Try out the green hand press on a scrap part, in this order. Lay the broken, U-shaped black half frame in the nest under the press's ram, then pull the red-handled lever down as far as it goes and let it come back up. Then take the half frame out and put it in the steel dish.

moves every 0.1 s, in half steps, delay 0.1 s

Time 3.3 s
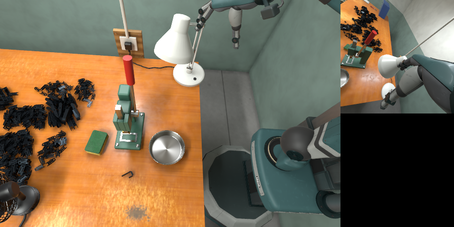C560 R534587362500600499420500560096t515488623i521606624m504606625e627565299

hold
Rm500498500
Ri498500500m500481499
Ri496500500m500456485
Ri495500500m501445462
Rm502459456
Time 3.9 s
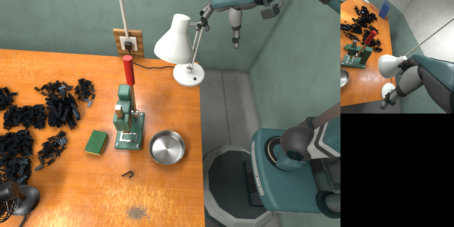C560 R534587362500600499420500560086t515488623i518605624m504573618e627565299

Ri498500500
Rm501496487
Rm501498493
Rt500501500i499499500m500500495
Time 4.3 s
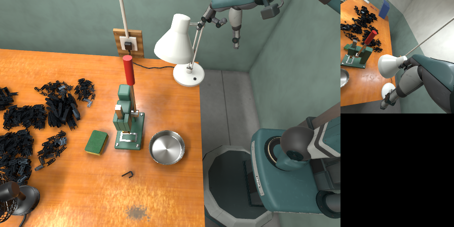C560 R534587362500600499420500560071t515488623i516605624m506544579e627565299

R491506491500498500500t500511501i499489501
R478516478498494501500t500514501
R461530462496490502500t500515501i500486501
R445540445496486504500t500513500i500487500
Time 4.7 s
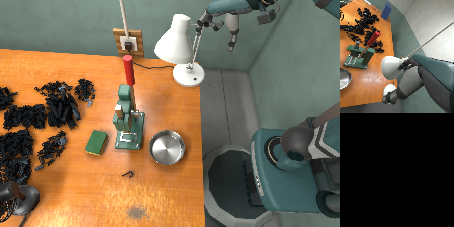C560 R531590358499600498418500557055t515499624i515595625m506544574e627565299

R435548434496484504500t500513500i500487500
R431550430493484504500t500512500i500489500
R430550428493484504500t500506500i501496500m500500499
R430550428493486504500t501516498i502485498m500500497
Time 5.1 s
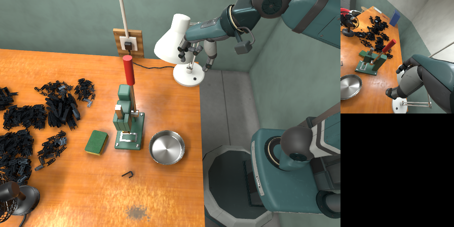C560 R517600345498600494412501547032t515514624i515579625m506544574e626564303

R429550426493486504500t500502500i500497500m501500500
R427552427493486504500t500507499i500490499m501500500
R428552424493488504500t499495501i499505501m500500502
R430550423493490504500
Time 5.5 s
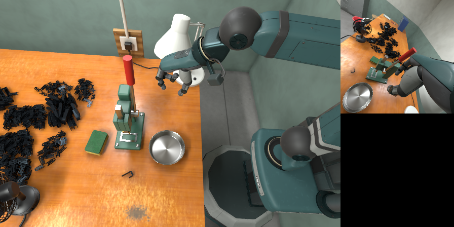C560 R502611330497599489407501538020t516522624i516571625m507544573e619564307

R429550426493490504500
R430550428492492502500t500498500
R430552428492494502500
R433554429493494504500
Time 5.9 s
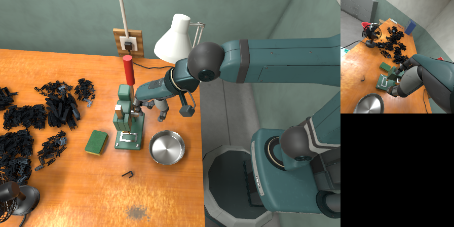C560 R487622315497599484405502531027t515517625i515576625m506544575e607564309

R435562434493496504500
R438570439490500503500
R444582447489502501500
R456590457489506501500
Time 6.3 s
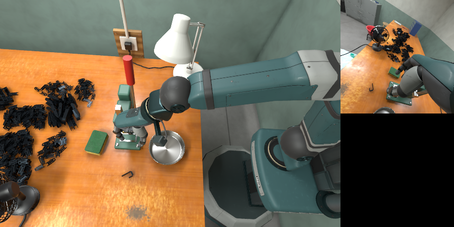C560 R474637301497597478404503529028t515517624i515576625m506544575e592566308

R468598471490508503500
R477604485490510503500
R487606497489514501500
R496610506489516501500
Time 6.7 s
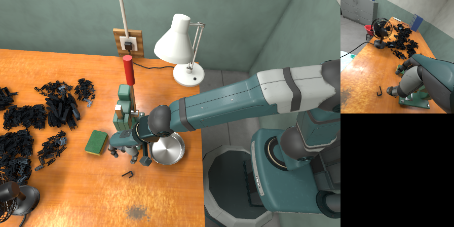C560 R467658296495596471407505535028t515517624i515576625m506544575e580570307

R501606511490516503500
R502602513492514502500
R502588513493512499500
R500564509494510501500
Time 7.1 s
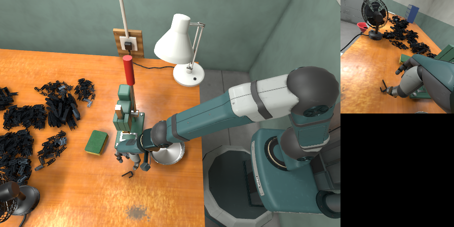C560 R467681298491593465411508545028t515517624i515576625m506544575e570576307

R501534506
R502512504
R501502502
hold
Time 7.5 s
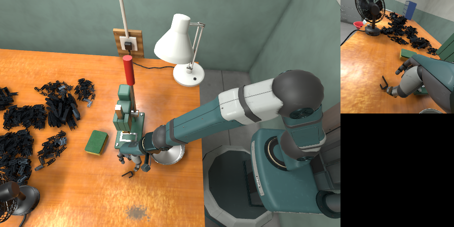C560 R467688299489592463412508548028t515517624i515576625m506544575e565579308

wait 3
R503500483499498498500
R504502464499494498500
R505504448500490500500
R506508441500488500500
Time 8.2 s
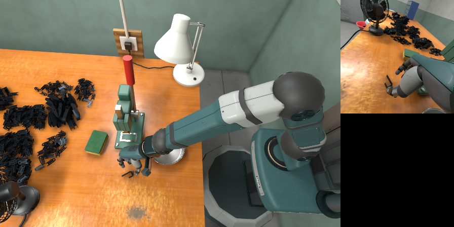C560 R468688294491592463411509545028t515517624i515576625m506544575e565579306

R504520451500490500500
R503530470
R502534486
R502530495
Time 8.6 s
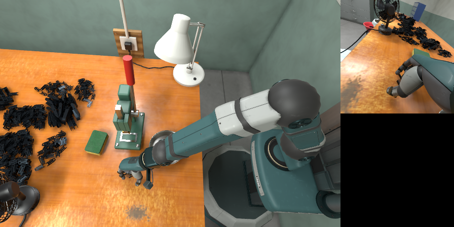C560 R469693285493592462409509540028t515517624i515576625m506544575e563581303

R501518497500500500500
hold
hold
hold
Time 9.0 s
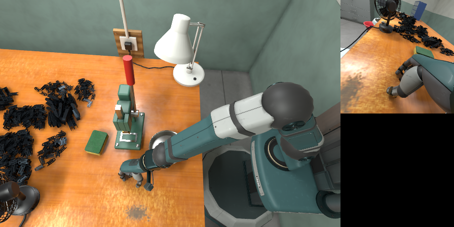C560 R469696285493592462409509540028t515517624i515576625m506544575e560582303

R500504500
R500506500
R500506500
hold
hold
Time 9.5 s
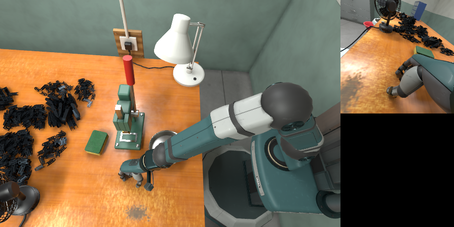C560 R469697285492592462409509540027t515517624i515576625m506544575e560583302

R494500510
R488496520500504500500
R487496527499506498500
R488498526499506498500
R493500517
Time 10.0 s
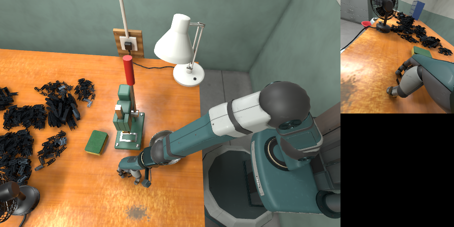C560 R467696288492592462410509542028t515517624i515576625m506544575e559583304

hold
hold
hold
R503482501499500503500t500513500i500488500
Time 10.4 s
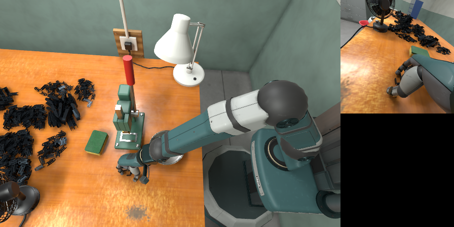C560 R466696290492592462410510543028t515517624i515576625m506544575e559583305

R505468502498502505500
R511478512493510513500t500512500i500487500
R514496524490516521500t500503499i500495499
R518506531488518524500t501513496i502485495m500500497
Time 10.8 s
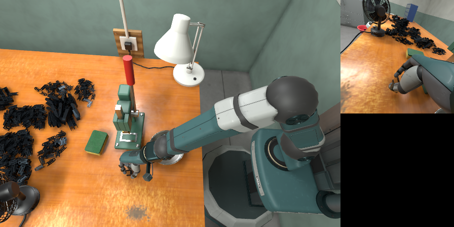C560 R467692292483590460412505547009t515530625i515564626m506544575e562581305

R517506529488516522500t500502499i500496499m500500499
R514506524491514518500t501512496i502487496m500500498
R511504517493510513500t503520492i504481491m500500497
Rt500498501i500502501m500500501
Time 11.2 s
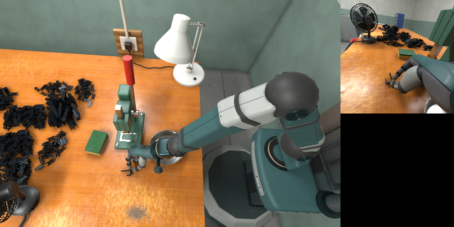C560 R470693298465583456418496557000t516539621i517552622m506544572e563580307

Rt500499501i500502501m500500498
R498500501500500500500t499493502i498509503m500500503
Rt499495502i498508503
Rm500500502
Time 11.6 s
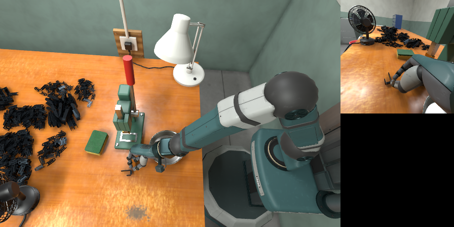C560 R470693298464582455419495558000t515536623i516556624m506544573e563580308

Rm500500501
Ri500501500
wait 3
R495502482500496500500
R490504467500494500500
R490512471500494500500
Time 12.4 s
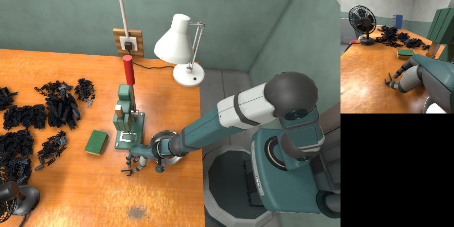C560 R469693297464582455418495557004t515533624i516561626m506544574e563580307

R495518482
R502518490
R507512496
R511508499
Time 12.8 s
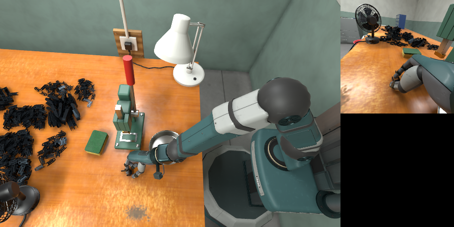C560 R468696292466582454416496555004t515533624i516561626m506544574e560583305

R509508500
R504506500500500500500
R503504501
Rt499498501
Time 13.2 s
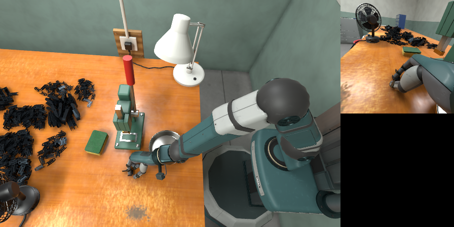C560 R470697292465582454416495555002t516535624i516561626m506544574e560583305

hold
Rt498497501
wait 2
Rt498503501i500495500
Rt498503500
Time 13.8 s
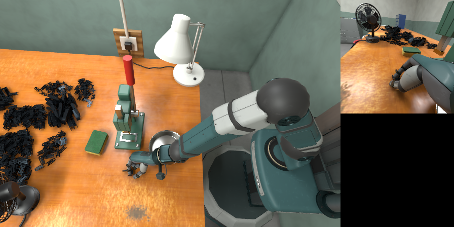C560 R470697292465582454416495555002t516535624i516561626m506544574e560583305

R500502500t499504500i501495500
Rt499506500i501494500
Rt499502499i501497499
Rt499506497i501494497m500500498
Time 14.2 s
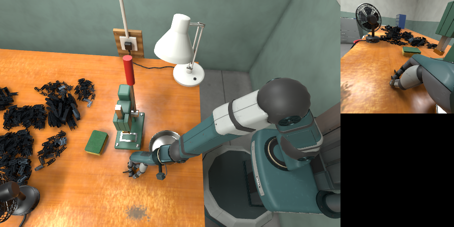C560 R470697292465582454416495555000t516538625i516556627m506544574e560583305

Rt499507497i501492496m500500497
Rt499510498i501491497m500500497
Ri501492498m500500497
Rm500500497
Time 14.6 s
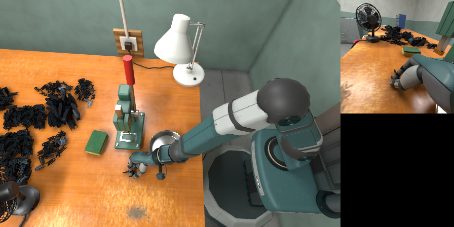C560 R470697292465582454416495555000t516538625i516555626m506544571e560583305

hold
Rm500500497
hold
Rm500500497
hold
Rt500509497m500501497
hold
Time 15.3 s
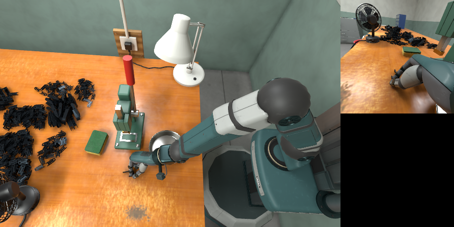C560 R470697292465582454416495555000t516538625i516555626m506544566e560583305

R499500503
R499486503
R502468504t499508497
R509450513497504499500t500506498i501493498m500499502
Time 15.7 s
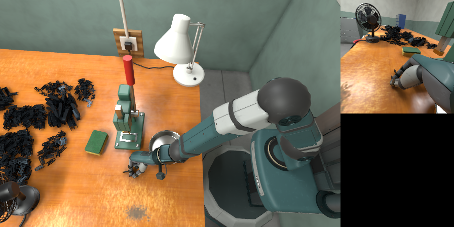C560 R470696292466582454416495555000t516539625i516555626m506545564e561582306

R518446531495510498500
R528466555492518497500m500499503
R535488574489524496500
R533500584489526496500
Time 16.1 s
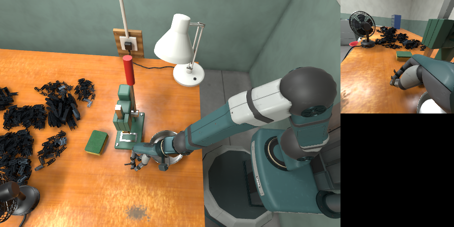C560 R474687299463581454421498561000t516539625i516555626m506544566e570576308

R526504588492526497500
R514504585496522497500
R502504580499518498500t500507498i501492497
R498504564500512500500t501508498m500500499
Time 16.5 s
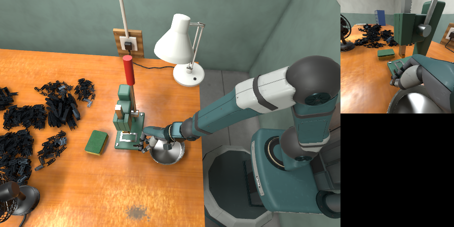C560 R479687317456578456433504574000t516539625i516555626m506544567e573574314

R500502545500508500500t500506498i501494498
R501500524m500501500
R501500511500502500500t501506498m500500501
hold
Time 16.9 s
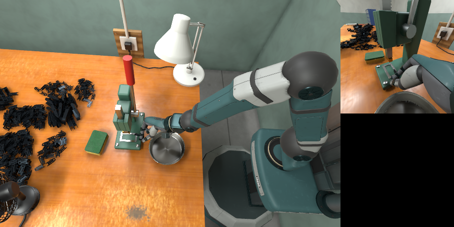C560 R479687327453579459439504579000t516538625i516555626m506544567e572575317

R500500500
hold
hold
hold
R483500502504496498500
